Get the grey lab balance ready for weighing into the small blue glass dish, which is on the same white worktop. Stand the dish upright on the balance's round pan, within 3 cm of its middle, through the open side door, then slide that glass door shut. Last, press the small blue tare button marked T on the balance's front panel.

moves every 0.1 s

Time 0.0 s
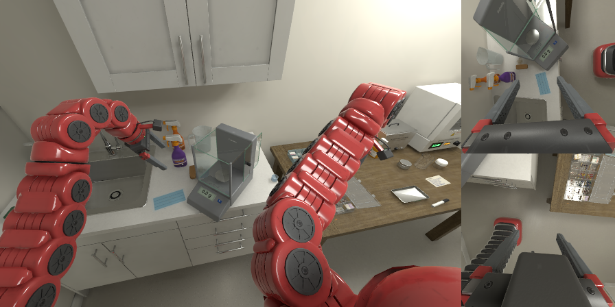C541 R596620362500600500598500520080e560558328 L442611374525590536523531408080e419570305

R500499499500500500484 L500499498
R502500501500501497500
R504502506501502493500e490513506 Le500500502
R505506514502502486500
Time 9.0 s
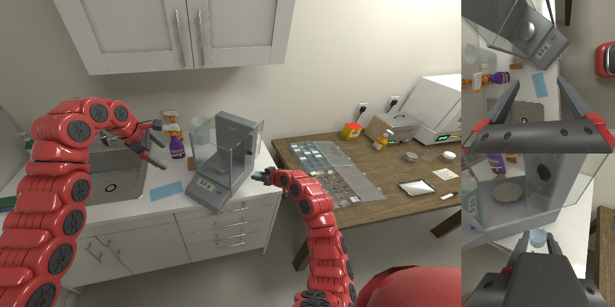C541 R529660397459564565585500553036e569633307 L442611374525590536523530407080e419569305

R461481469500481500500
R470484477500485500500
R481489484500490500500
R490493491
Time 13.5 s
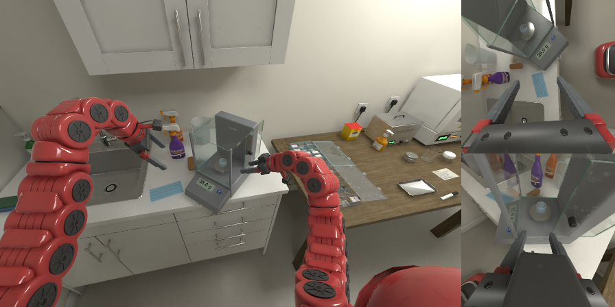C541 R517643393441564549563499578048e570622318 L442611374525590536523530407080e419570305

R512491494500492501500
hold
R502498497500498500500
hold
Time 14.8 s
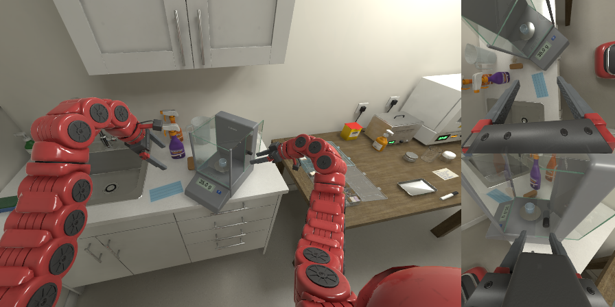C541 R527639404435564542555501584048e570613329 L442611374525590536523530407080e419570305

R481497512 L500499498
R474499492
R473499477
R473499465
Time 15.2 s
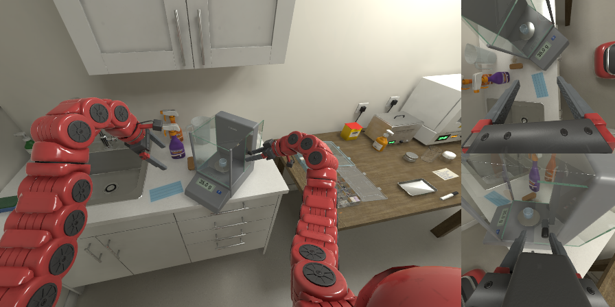C541 R521639405436564543555500583048e566613330 L442611374525590536523530407080e419570305

R472499460
R471499457
R471499457
R472499460
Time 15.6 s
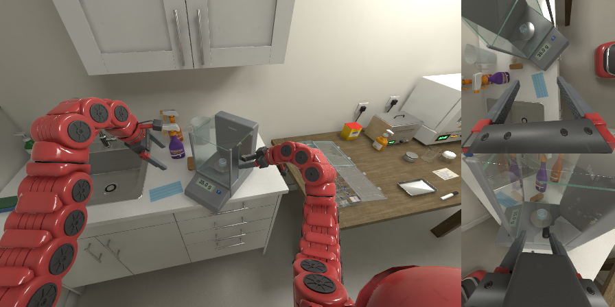C541 R513639394437564544556499583048e566620322 L442611374525590535523530407080e419570305

R475499464
R480499471
R485499478e499504492
R490498486
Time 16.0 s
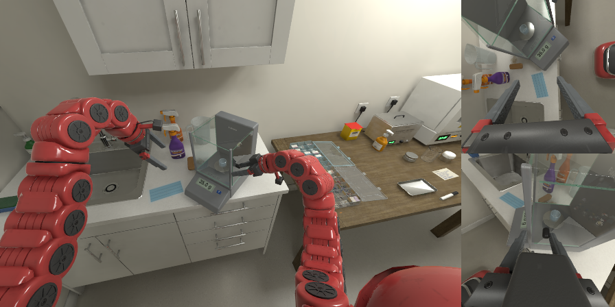C541 R507639385437564544556499583048e565623317 L442611374525590536523530407080e419570305

R495498492
R502498497
R509499498
R518501492
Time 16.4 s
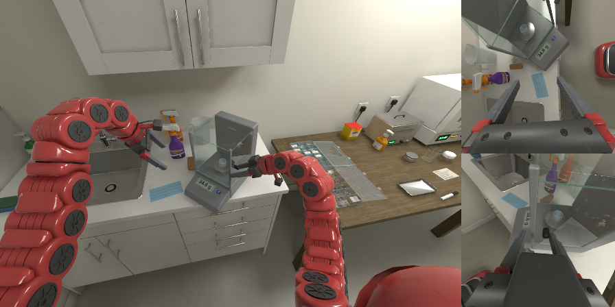C541 R506639383436564543555500583048e566623316 L442611374525590536523530407080e419570305

R525504485
R525507483
R519508484
R512506489
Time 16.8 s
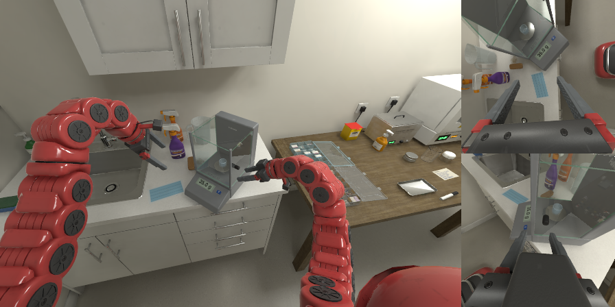C541 R513641380436564543555500583048e571625312 L442611374525590536523530407080e419570305

hold
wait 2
R500499499
hold
hold
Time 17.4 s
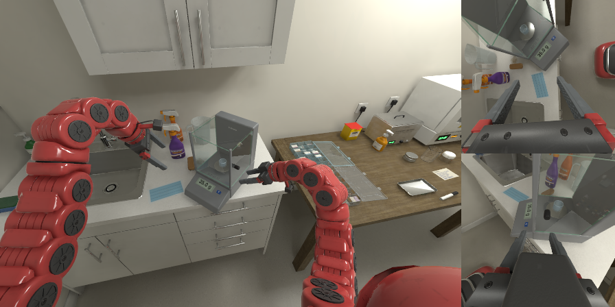C541 R514642378436564542555500583048e573626311 L442611374525590536523530407080e419570305

hold
R495502497502500497460
R488507494504500494460
R478516489508501489460
R468522485511501484471
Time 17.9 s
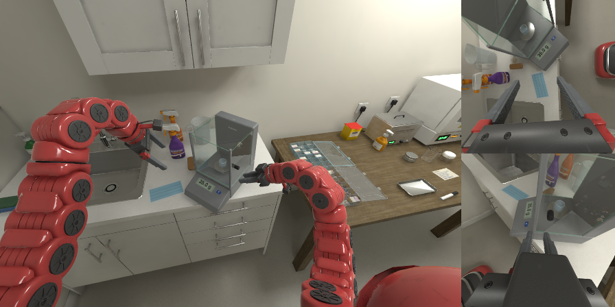C541 R512643377439565545555494583015e571626309 L442611374525590536523530407080e419570305

R461529482513502481500
R456530484515501480500e469506481
R453534493514501482500
R452537505512500485500
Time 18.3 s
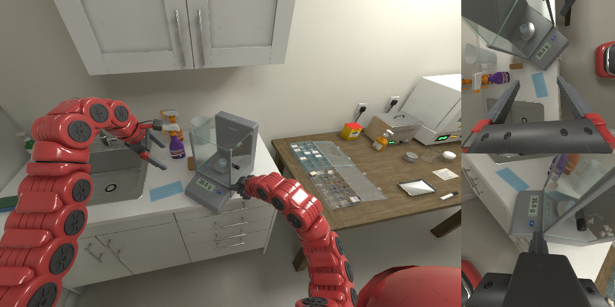C541 R501652373452569554554475580000e562629303 L442611374525590536523530407080e419570305

R455538518
R463537527504501495500
R476531526
R489527519501501499500
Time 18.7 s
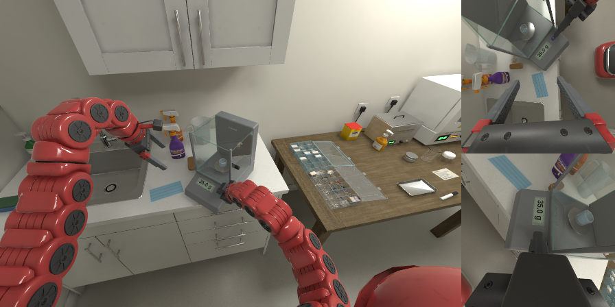C541 R487665379459569560551463578000e549633306 L442611374525590536523530407080e420570305

R498521512
R502516506
R503510504
R502504501
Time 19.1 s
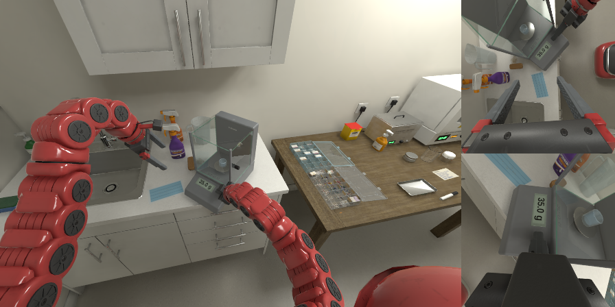C541 R486670383460569561551462577000e547635306 L442611374525590536523530407080e419570305

R502496497
R501489494
R500483492
R499480491
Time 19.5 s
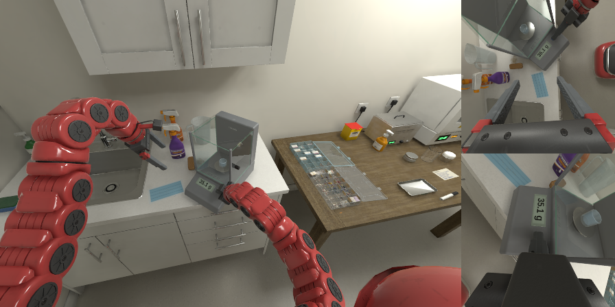C541 R486668382460569561551462577000e548634305 L442611374525590535523530407080e420570305

R499484493
R500490495
hold
hold
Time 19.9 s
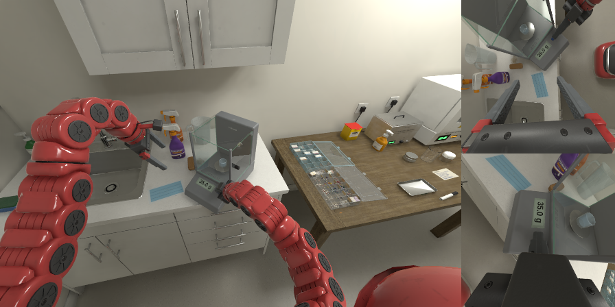C541 R486665380460569561551462577000e548633306 L442611374525590536523530407080e420570305

hold
hold
hold
hold
R502493493500500500540
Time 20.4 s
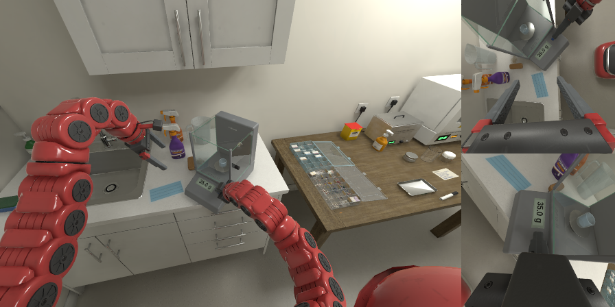C541 R486664380460569560551462577000e548633306 L442611374525590536523530407080e420570305

R506487486500500501540
R513477474498500503540
R520470464497499505540
R526469459494499508540e535493485
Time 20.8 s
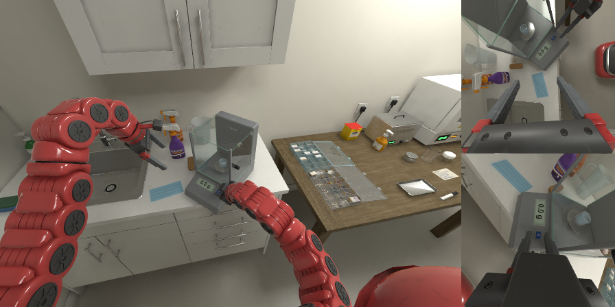C541 R489659374459569560552464577033e552631304 L442611374525590536523530407080e420570305

R528471460493498509540e536495485
R525478468493499509532e530498487
R519484476494499507500
R511489486496499505500
